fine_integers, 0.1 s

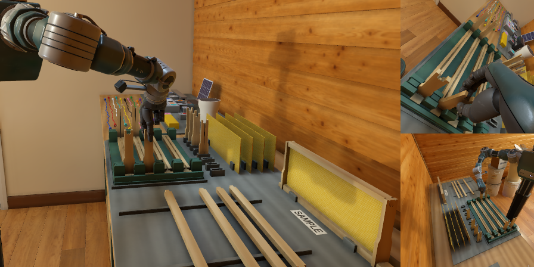R 374 -235 1017, 5 -1 -100, 19 98 0, 14, tips 16 29 125, 24 59 125, 8 58 125, -10 43 57, -22 42 51. Base. Camera -58 -1281 1323, 49 84 -25, 87 -50 3
37422,-23460,101748,2949,30724,-34,1404,1610,2937,12472,2426,5873,12520,813,5809,12541,-979,4265,5662,-2197,4159,5117,0,0,0

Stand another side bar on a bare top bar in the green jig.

37451,-23472,102394,2952,30719,-35,3598,1510,2037,12472,2428,7071,12501,709,7143,12511,-979,4065,6362,-2097,3959,5717,2,3,-1
